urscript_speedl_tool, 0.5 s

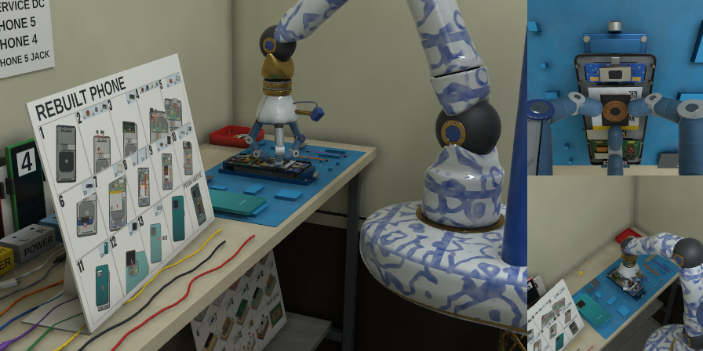R 28 447 1469, 0 100 0, -82 0 -57, 31, tips 0 -24 132, 21 12 132, -19 12 132. Base. Camera 477, 0 31 95, 100 0 0

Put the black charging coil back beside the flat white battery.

speedl(in_tool([0.000, 0.000, 0.001, 0.00, 0.00, 0.00]), a=5)
rq_move(185)
set_thumb([0.000, -0.003, 0.000])
set_index([0.005, 0.003, 0.000])
set_middle([-0.006, 0.004, 0.000])
set_base([0.000, 0.000, 0.000])
